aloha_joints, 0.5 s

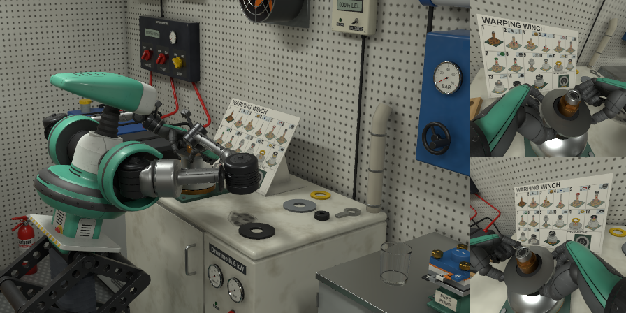R joints 112 44 -84 130 57 -58 114, 479 65 940, -1 70 -72, 100 -1 -2, 30, tips 11 16 124, 13 79 125, 6 44 67, -10 42 60, -21 41 54. L joints 55 85 -27 135 91 -46 65, 479 142 939, -2 -71 -70, -100 1 2, 30, tips 12 -17 124, 13 -78 125, 7 -45 63, -10 -43 56, -22 -41 51. Torso joints 120. Base. Camera -661 -1765 1595, 55 78 -29, 82 -58 0
[0.961, 1.483, -0.465, 2.353, 1.587, -0.798, 1.136, 0.32, 0.012, -0.017, 0.124, 0.013, -0.078, 0.125, 0.007, -0.045, 0.063, -0.010, -0.043, 0.056, -0.022, -0.041, 0.051, 1.955, 0.774, -1.470, 2.270, 0.990, -1.004, 1.982, 0.31, 0.011, 0.016, 0.124, 0.013, 0.079, 0.125, 0.006, 0.044, 0.067, -0.010, 0.042, 0.060, -0.021, 0.041, 0.054, 0.120, 0.000, 0.000, 0.000]

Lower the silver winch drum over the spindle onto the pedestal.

[0.954, 1.485, -0.470, 2.360, 1.575, -0.785, 1.143, 0.16, 0.016, -0.020, 0.124, 0.014, -0.074, 0.125, 0.007, -0.044, 0.065, -0.010, -0.042, 0.058, -0.022, -0.041, 0.053, 1.948, 0.780, -1.473, 2.275, 0.980, -0.997, 1.980, 0.15, 0.015, 0.019, 0.124, 0.015, 0.076, 0.125, 0.006, 0.044, 0.067, -0.010, 0.042, 0.059, -0.021, 0.041, 0.054, 0.120, 0.000, 0.000, 0.000]
